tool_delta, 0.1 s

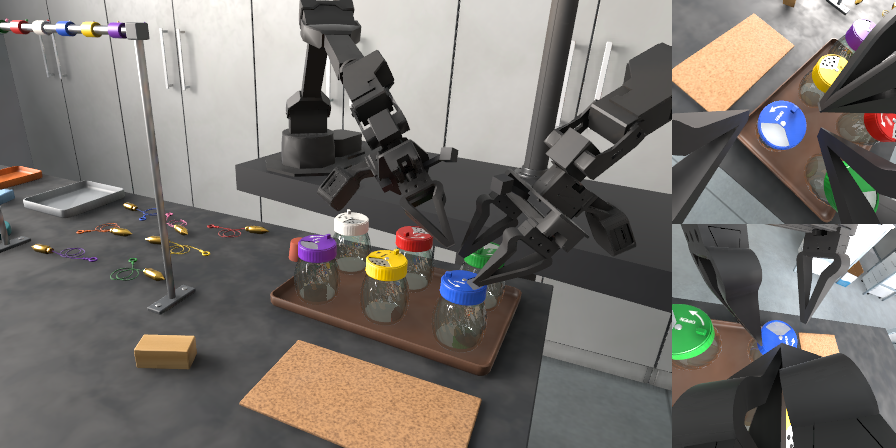R 132 237 526, 40 66 -63, -29 -56 -78, 0. L 165 254 497, -59 81 1, 0 -1 100, 66. Camera 363, 1 39 92, 100 -2 0

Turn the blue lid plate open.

R500499502500500499500 L493498516500500500500
